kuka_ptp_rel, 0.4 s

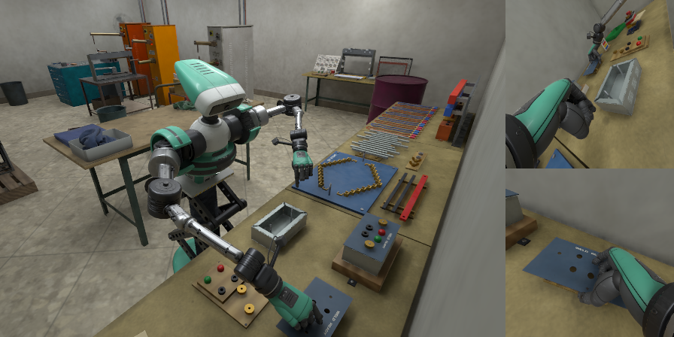R joints 102 44 -103 50 118 -35 2, 751 -324 32, 10 35 -93, 99 -4 10, 34, tips 15 13 124, 15 80 125, 7 44 66, -10 40 59, -21 40 54. L joints 132 70 -119 131 84 -26 15, 474 85 129, 22 -27 -94, -58 74 -35, 0, tips 21 -44 80, 17 -48 125, 6 -44 75, -10 -40 66, -22 -39 60. Torso joints 174. Base. Camera 936 -762 721, -56 68 -48, 78 63 -1

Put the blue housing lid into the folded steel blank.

R: PTP_REL {A1 14.11, A2 15.17, A3 -9.37, A4 26.60, A5 -12.43, A6 -0.05, A7 17.97}
R: GRIP(19.4)
R: SET_middle({middle_x 0.1, middle_y 0.0, middle_z -2.4})
R: SET_ring({ring_x 0.1, ring_y 0.8, ring_z -1.2})
R: SET_little({little_x -0.6, little_y 1.4, little_z -2.5})
L: PTP_REL {A1 -0.17, A2 -0.16, A3 -0.10, A4 -0.32, A5 0.26, A6 0.19, A7 -0.34}
